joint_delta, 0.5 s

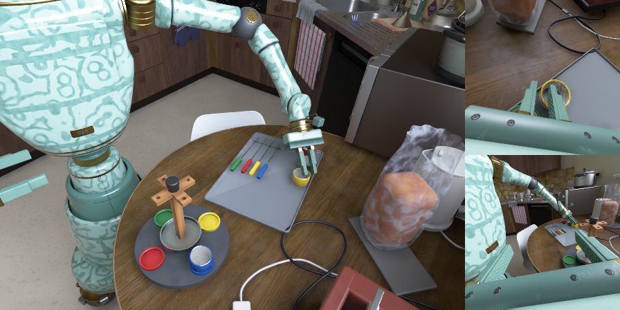R joints 30 48 -35 108 -68 79 -110, 376 -107 262, -22 97 -7, 97 22 11, 110. L joints 68 73 -109 67 5 23 -113, 507 552 46, 70 -22 -68, -30 -96 0, 20. Torso joints 326. Base. Camera 938 8 648, -65 41 -64, 52 85 1

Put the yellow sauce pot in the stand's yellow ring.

L493498505498504500495480
